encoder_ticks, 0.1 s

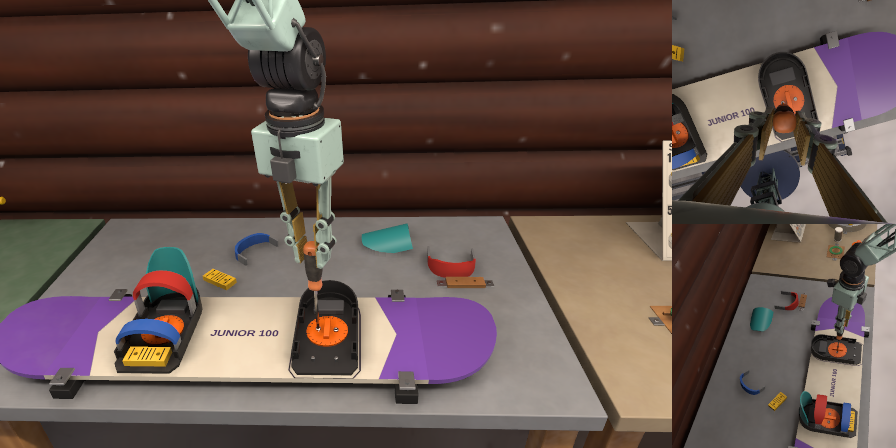R joints 25 24 118 -2 35 1, 616 -281 242, 4 -4 -100, -41 -91 2, 32. Torso joints 145. Camera -93 -367 717, 86 5 -51, 4 -100 -3
2333,2327,3391,2027,2441,2055,32,145

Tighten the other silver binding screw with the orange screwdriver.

2329,2329,3388,2018,2444,2283,17,145
